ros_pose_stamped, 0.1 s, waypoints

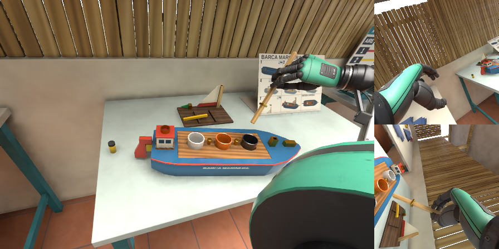R 321 -589 281, 79 -8 -61, 45 74 50, 6, tips 15 36 124, 24 57 126, 6 57 125, -10 43 57, -22 41 52. L 367 410 344, 31 -59 -74, -65 43 -62, 61, tips 15 -9 124, 23 -84 125, 7 -84 125, -10 -40 66, -21 -39 59. Base. Head -40 32. Camera 137 -58 479, 56 -55 -62, -64 -77 10
right_pose: {position: {x: 0.3208, y: -0.5889, z: 0.2808}, orientation: {x: 0.338, y: 0.830, z: 0.126, w: 0.425}}
right_gripper: {position: 0.0061}
right_thumb: {thumb_x: 0.0155, thumb_y: 0.0360, thumb_z: 0.1243}
right_index: {index_x: 0.0240, index_y: 0.0571, index_z: 0.1258}
right_middle: {middle_x: 0.0058, middle_y: 0.0571, middle_z: 0.1251}
right_ring: {ring_x: -0.0101, ring_y: 0.0429, ring_z: 0.0569}
right_little: {little_x: -0.0215, little_y: 0.0413, little_z: 0.0518}
left_pose: {position: {x: 0.3668, y: 0.4099, z: 0.3439}, orientation: {x: -0.393, y: 0.846, z: -0.359, w: 0.019}}
left_gripper: {position: 0.0607}
left_thumb: {thumb_x: 0.0152, thumb_y: -0.0086, thumb_z: 0.1244}
left_index: {index_x: 0.0234, index_y: -0.0843, index_z: 0.1255}
left_middle: {middle_x: 0.0067, middle_y: -0.0842, middle_z: 0.1253}
left_ring: {ring_x: -0.0099, ring_y: -0.0403, ring_z: 0.0659}
left_little: {little_x: -0.0211, little_y: -0.0388, little_z: 0.0594}
base: {forward: 0.0000, left: 0.0000, turn_left: 0.000}
head: {pan: -0.699, tilt: 0.551}

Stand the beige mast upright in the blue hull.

right_pose: {position: {x: 0.3091, y: -0.5884, z: 0.2805}, orientation: {x: 0.326, y: 0.829, z: 0.086, w: 0.446}}
right_gripper: {position: 0.0000}
right_thumb: {thumb_x: 0.0165, thumb_y: 0.0421, thumb_z: 0.1223}
right_index: {index_x: 0.0235, index_y: 0.0532, index_z: 0.1244}
right_middle: {middle_x: 0.0061, middle_y: 0.0537, middle_z: 0.1237}
right_ring: {ring_x: -0.0101, ring_y: 0.0429, ring_z: 0.0565}
right_little: {little_x: -0.0211, little_y: 0.0405, little_z: 0.0520}
left_pose: {position: {x: 0.3677, y: 0.4100, z: 0.3440}, orientation: {x: -0.393, y: 0.846, z: -0.359, w: 0.019}}
left_gripper: {position: 0.0616}
left_thumb: {thumb_x: 0.0154, thumb_y: -0.0082, thumb_z: 0.1244}
left_index: {index_x: 0.0233, index_y: -0.0837, index_z: 0.1254}
left_middle: {middle_x: 0.0067, middle_y: -0.0841, middle_z: 0.1253}
left_ring: {ring_x: -0.0099, ring_y: -0.0404, ring_z: 0.0653}
left_little: {little_x: -0.0214, little_y: -0.0395, little_z: 0.0584}
base: {forward: 0.0004, left: -0.0001, turn_left: 0.000}
